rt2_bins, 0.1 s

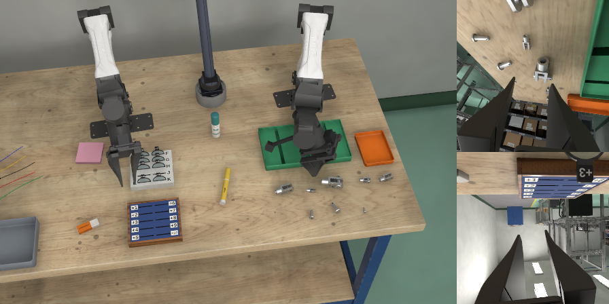R 358 -292 107, 88 5 -48, -13 98 -14, 32. L 402 225 80, 35 38 -86, -86 49 -13, 46. Camera 1292 -172 1394, -60 10 -79, 20 98 -2

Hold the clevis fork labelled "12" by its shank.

0 128 128 128 128 128 128 147 129 130 124 132 131 137 98
